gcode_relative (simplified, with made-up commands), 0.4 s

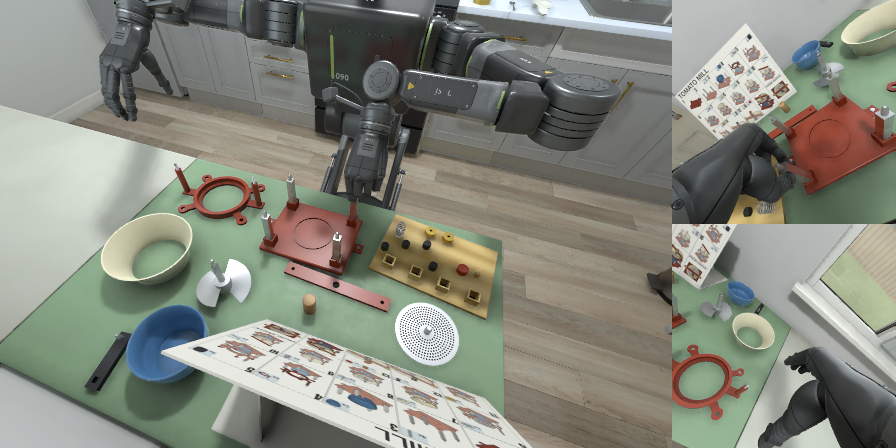R 413 -374 231, 0 0 -100, 100 -1 0, 96, tips 15 -12 123, 21 106 124, 4 106 125, -13 107 122, -28 104 102. L 408 92 110, -1 0 -100, -100 -3 1, 3, tips 15 -32 124, 16 -56 125, 6 -45 62, -10 -42 56, -22 -42 51. Base. Camera 866 191 562, -62 -19 -76, -32 95 3

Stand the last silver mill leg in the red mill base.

T1 G91 G1 X-0.4 Y0.2 Z0.3
T2 G91 G1 X-0.8 Y0.6 Z-12.2 A0.0 B0.0 C0.0 S0.0
T2 M100 (thumb) 2.0 -7.9 -3.3
T2 M100 (index) 2.0 7.3 -3.9
T2 M100 (ring) -0.4 -1.5 -0.6
